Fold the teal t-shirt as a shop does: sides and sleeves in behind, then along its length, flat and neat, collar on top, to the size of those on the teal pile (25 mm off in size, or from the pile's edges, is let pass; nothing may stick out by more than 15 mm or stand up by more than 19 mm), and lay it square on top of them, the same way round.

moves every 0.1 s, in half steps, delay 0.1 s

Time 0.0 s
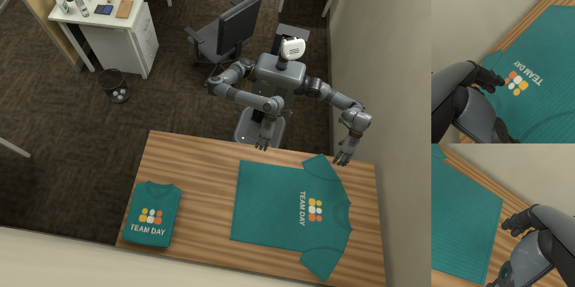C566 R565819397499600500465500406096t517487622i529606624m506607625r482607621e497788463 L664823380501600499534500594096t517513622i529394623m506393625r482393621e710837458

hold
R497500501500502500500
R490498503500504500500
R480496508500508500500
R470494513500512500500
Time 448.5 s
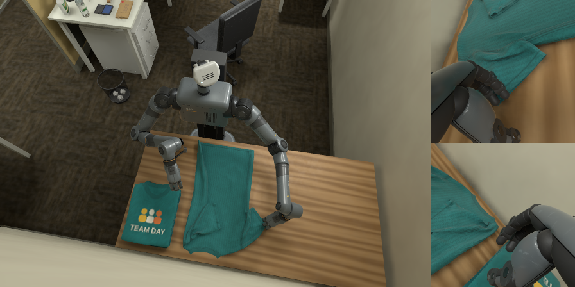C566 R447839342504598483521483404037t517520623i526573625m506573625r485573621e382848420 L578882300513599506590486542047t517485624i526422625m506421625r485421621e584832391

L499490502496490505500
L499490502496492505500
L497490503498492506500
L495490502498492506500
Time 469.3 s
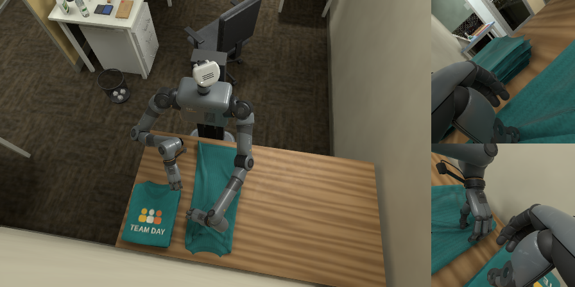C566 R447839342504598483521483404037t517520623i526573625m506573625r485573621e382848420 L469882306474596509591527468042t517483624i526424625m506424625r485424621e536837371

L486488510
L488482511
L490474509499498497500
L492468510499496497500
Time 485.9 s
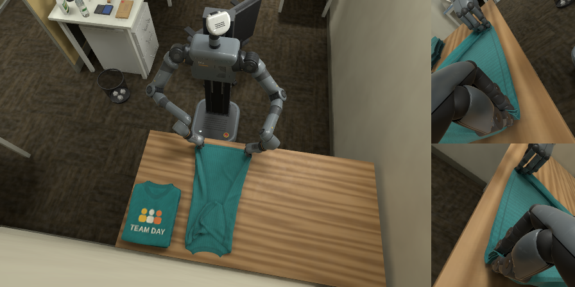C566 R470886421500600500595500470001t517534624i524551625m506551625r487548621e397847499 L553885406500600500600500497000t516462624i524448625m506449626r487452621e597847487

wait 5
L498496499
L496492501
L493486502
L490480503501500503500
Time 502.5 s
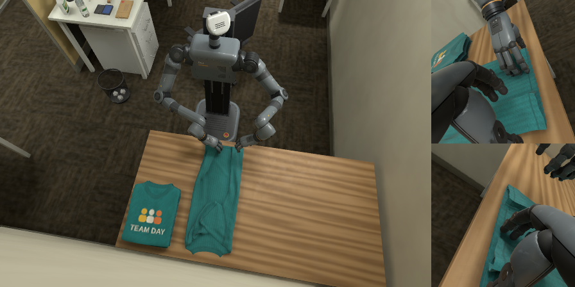C566 R493888419500600500595500469088t517494623i528599624m506599625r483599621e410850489 L542863408500600500598500518064t517494623i527413625m506413625r484413621e598844487

hold
hold
R500502500
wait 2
R500494500t500504500i500496500m500497500r500498500
R500486500t500509500i499490500m500492500r501492500
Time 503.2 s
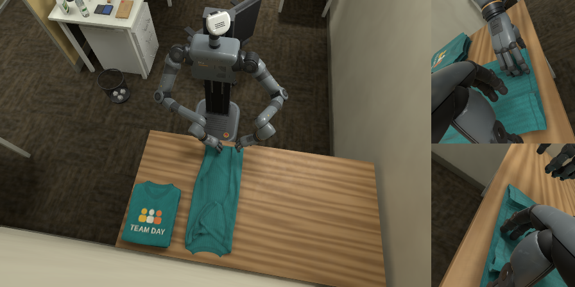C566 R493888419500600500595500469088t517495623i528598624m506599625r483599621e410850489 L542863408500600500598500518064t517494623i527413625m506413625r484413621e598844487

R498472499t500512500i499489500m500488500r501489500
R496460501t500513501i499493501m500496500r501493500
R493454502500502500500t501527498i499485500m500492499r501493500
R490452503500504500500t500499500i500499500m500499500r500497500
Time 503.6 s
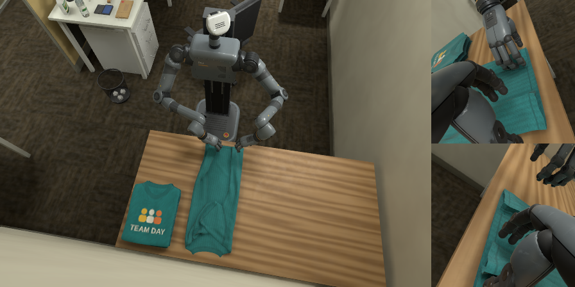C566 R492881419500600500595500469062t517509624i527587625m506589625r484588621e409848488 L542863408500600500598500518064t517494623i527413625m506413625r484413621e598844487

R487452502500508500500t500506499i500495500m500494500r500499500
R482454502500512500500t500488500i501506500m500501500
R479454505500518500500
R476458508502522501500m500502500
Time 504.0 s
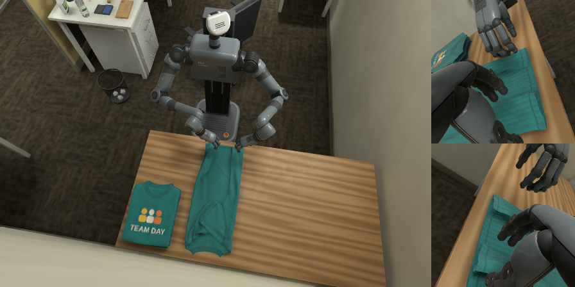C566 R489871419500600500593500462056t517512624i527583625m506585624r484586621e406846487 L542863408500600500598500518064t517494623i527413625m506413625r484413621e598844487

R472462507500526500500
R468464508499528502500
R463468508501532503500
R462472510502536501500
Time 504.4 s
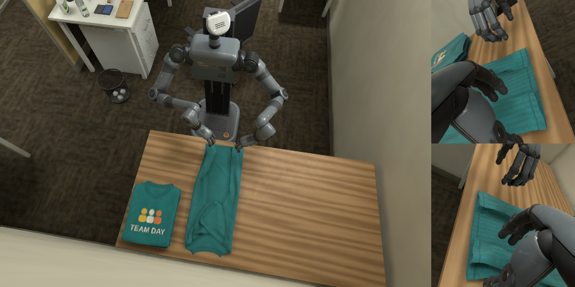C566 R482863421500600500583500444063t517507624i527586625m506587624r484586621e402846490 L542863408500600500598500518064t517494623i527413625m506413625r484413621e598844487

R465480509500534500500
R469486508500528500500e493510521
R478492507500520500500
R486496504500514500500
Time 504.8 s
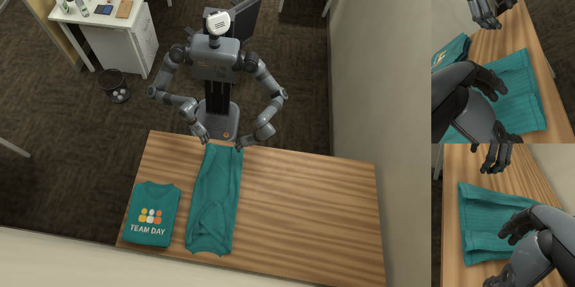C566 R475858423500600500567500426063t517507624i527586625m506587624r484586621e399847495 L542863408500600500598500518064t517494623i527413625m506413625r484413621e598844487

hold
hold
hold
R499500497501498503500t500506500i500495500m500494500r500495500 L497502501500502500500t500494500i500505500m500505500r500505500
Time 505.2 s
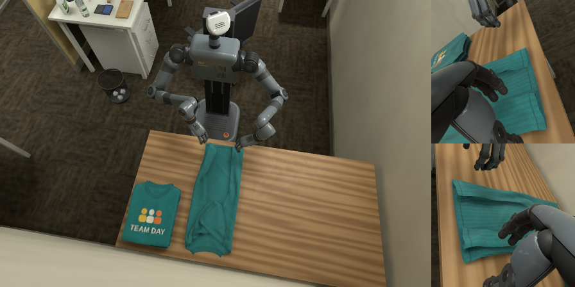C566 R474858423500600500564500423063t517507624i527586625m506587624r484586621e399848497 L542863408500600500598500518064t517494623i527413625m506413625r484413621e598844487

R494500492501494503500t500512500i499490500m500489500r501489500 L495504502500504500500
R490500486503486503500t500512500i499489500m500488500r501488500 L490506503500506500500t500494500i500505500m500505500r500505500
R486502480505480504500t500506500m500493500r501493500 L489510502500508500500i500502500m500501500r500503500
R482504472506476506500t500507499i500496499m500498499r500495500 L483514505500512500500t501488499i500507499m500503499
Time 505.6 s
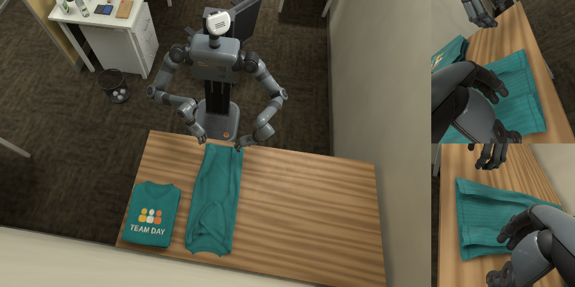C566 R473858421498600502570503428041t517518624i526576625m506575625r485575621e398846495 L541864408500600500599500515053t517488623i527418625m506418625r484418621e598844486

R480506467508474507500t500499500i500497500m500498500 L481518506500514500500t500498500i500502500m500501500
R480508465506472506500t500503500i500497500m500496500r500497500 L483518507500514500500t500491500i500506500m500504500
R482512466506472508500t500507499i500495499m500498500 L483518507500514500500t499505500i500498500m500501500
R483516469504474508500t501522495i499488497m500494499 L483518507500512500500t500505500i500498500
